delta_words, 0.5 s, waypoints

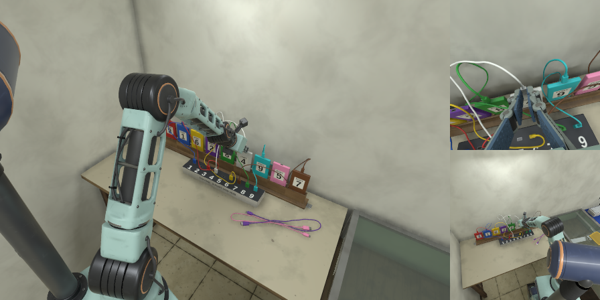R 99 683 871, 37 70 61, 85 0 -52, 11. Base. Camera 865, 2 62 78, 100 -3 0

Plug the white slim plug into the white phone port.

R up 10 tipaway 0 close 11 B500500500
